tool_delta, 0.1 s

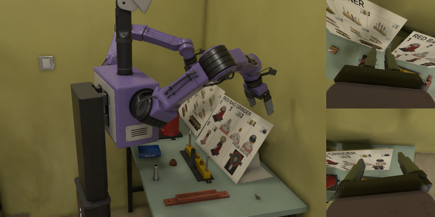R 418 482 1272, 39 90 19, 45 0 -89, 94. L 202 496 1701, 39 90 18, 42 0 -91, 26. Base. Camera 814, 1 36 93, 100 -1 0

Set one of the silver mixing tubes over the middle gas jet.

R499500498500500500500 L499500498500500500500 B477500500
